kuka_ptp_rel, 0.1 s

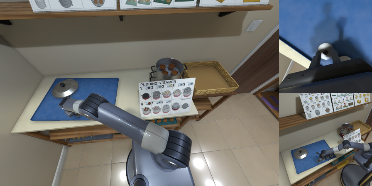R joints -61 84 33 -6 47 19, 425 612 811, 20 21 -96, 71 -70 0, 34. Torso joints 577. Base. Head -6 54. Camera 13 149 1592, 58 -6 -81, -10 -99 0

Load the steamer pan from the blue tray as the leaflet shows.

PTP_REL {A1 -0.03, A2 0.08, A3 -0.06, A4 -0.01, A5 -0.01, A6 0.04}
